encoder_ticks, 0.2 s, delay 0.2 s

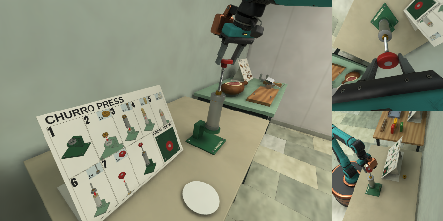R joints 19 -24 103 0 79 0, 456 -134 378, 35 -12 -93, 32 95 0, 56. Base. Camera 122 420 435, 70 -58 -41, -62 -79 5
2260,1779,3222,2047,2943,2048,56,0,0,2048

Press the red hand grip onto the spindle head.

2260,1777,3232,2048,2935,2047,46,0,0,2048
